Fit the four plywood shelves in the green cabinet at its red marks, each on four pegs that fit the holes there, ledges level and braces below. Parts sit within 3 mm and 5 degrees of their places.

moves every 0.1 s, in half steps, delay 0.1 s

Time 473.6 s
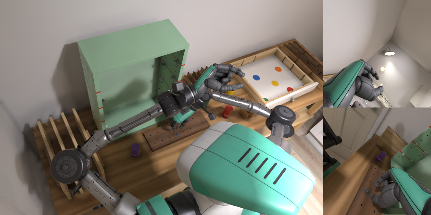C554 R547764412498600496410496457010t515530625i515564626m506544574r490540566l478539559e649716402 L572638383598489482486529405009t515470624i515435625m507457574r490460566l478461559e456683328

hold
hold
R502514497499500502500
R503528492e508500496
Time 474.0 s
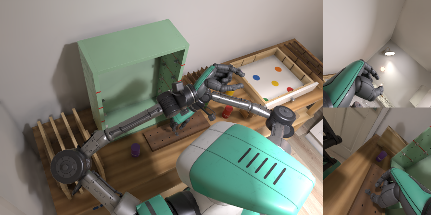C554 R547765412497600496410496457010t515530625i515564626m506544574r490540566l478539559e649717402 L572638383598489482486529405009t515470624i515435625m507457574r490460566l478461559e456683328

R504530491
R503522492
R502516494
R501508498
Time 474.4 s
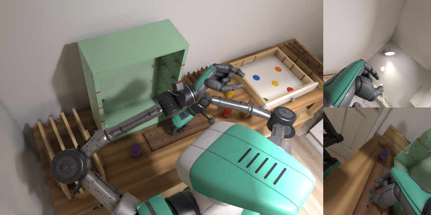C554 R548771410497600496410495457010t515530625i515564626m506544574r490540566l478539559e650717401 L572638383598489482486529405009t515470624i515435625m507457574r490460566l478461559e456683328

hold
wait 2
Rt500505500i501493500
hold
Rt500505500i501492500
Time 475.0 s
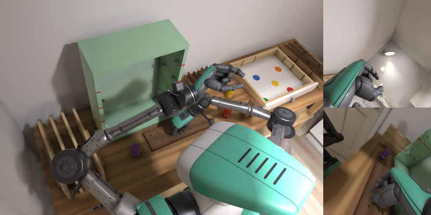C554 R548772410497600496410495457008t515530625i515563626m506544574r490540566l478539559e650718401 L572638383598489482486529405009t515470624i515435625m507457574r490460566l478461559e456683328

Rt500505500i501492500
Rt500503499i501495498
Rt500505498i501493497m500500498r500501498l501500499
Rm500500497l501500498
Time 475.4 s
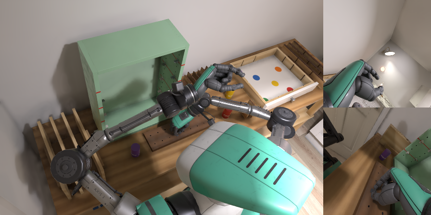C554 R548772410497600496410495457002t515534625i516558627m506544574r490540566l478539559e650718401 L572638383598489482486529405009t515470624i515435625m507457574r490460566l478461559e456683328

Rr500500497l501500497
Rm500500497r499500497
hold
Rm500500497l500501498
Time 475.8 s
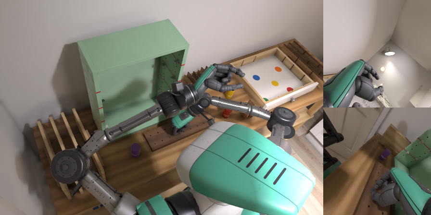C554 R548772410497600496410495457002t515534624i516558626m506544571r490540562l479539556e650718401 L572638383598489482486529405009t515470624i515435625m507457574r490460566l478461559e456683328

hold
hold
R502498501
hold
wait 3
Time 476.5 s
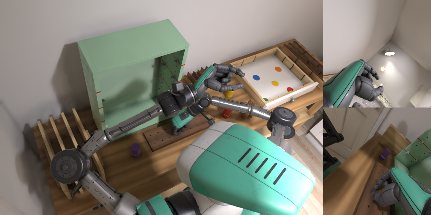C554 R548772410497600496410495457002t515534624i516557626m506544568r490541561l479540555e650718401 L572638383598489482486529405009t515470624i515435625m507457574r490460566l478461559e456683328

R500496500
R500494500
R501492498
R501494498
